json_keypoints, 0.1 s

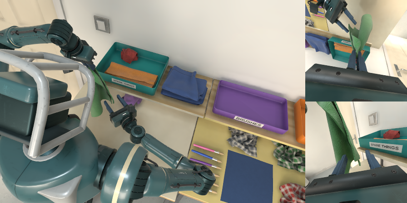R 396 11 369, 58 81 1, 81 -58 1, 55. L 392 85 560, 35 -14 -93, 5 99 -14, 5. Base. Camera -127 -306 1167, 59 14 -80, 33 -94 7
{"right": {"points": [326.6, -86.6, 368.1, 365.6, 32.9, 368.4, 427.0, -10.9, 369.0]}, "left": {"points": [350.5, 102.2, 670.9, 392.6, 97.1, 558.0, 391.4, 72.8, 561.3]}, "base": [0.0, 0.0, 0.000]}

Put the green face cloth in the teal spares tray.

{"right": {"points": [326.6, -86.6, 369.1, 370.1, 29.7, 369.4, 422.5, -7.7, 370.0]}, "left": {"points": [350.4, 102.1, 671.0, 392.5, 94.8, 558.4, 391.5, 75.0, 561.1]}}
